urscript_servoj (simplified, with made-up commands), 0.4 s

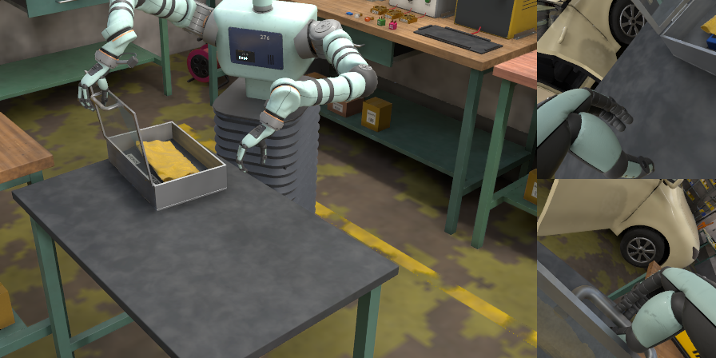R joints 125 47 -120 63 -104 77 -127, 679 -244 1094, -2 2 -100, 80 -59 -3, 18, tips 13 20 105, 18 50 106, 3 52 106. L joints 78 55 -55 76 103 -73 20, 641 200 982, -3 2 -100, -81 59 4, 45, tips 12 -10 105, 18 -68 105, 3 -68 105. Torso joints 230. Base. Camera 2135 793 1865, -81 -30 -50, -35 94 1
right: servoj([2.1758, 0.8192, -2.0989, 1.1057, -1.8097, 1.3513, -2.2212])
right: rq_move(199)
right: set_thumb([0.013, 0.020, 0.105])
right: set_index([0.018, 0.050, 0.106])
right: set_middle([0.003, 0.052, 0.106])
left: servoj([1.3558, 0.9610, -0.9637, 1.3295, 1.8055, -1.2754, 0.3454])
left: rq_move(111)
left: set_thumb([0.012, -0.010, 0.105])
left: set_index([0.018, -0.068, 0.105])
left: set_middle([0.003, -0.068, 0.105])
set_torso([0.230])
set_base([0.000, 0.000, 0.0000])

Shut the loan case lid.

right: servoj([2.2922, 0.8577, -2.1514, 1.3469, -1.8468, 1.3567, -2.0397])
right: rq_move(222)
right: set_thumb([0.013, 0.019, 0.105])
right: set_index([0.018, 0.043, 0.106])
right: set_middle([0.003, 0.042, 0.106])
left: servoj([1.3519, 0.9602, -0.9643, 1.3297, 1.8026, -1.2719, 0.3439])
set_torso([0.231])
set_base([0.000, 0.000, -0.0002])
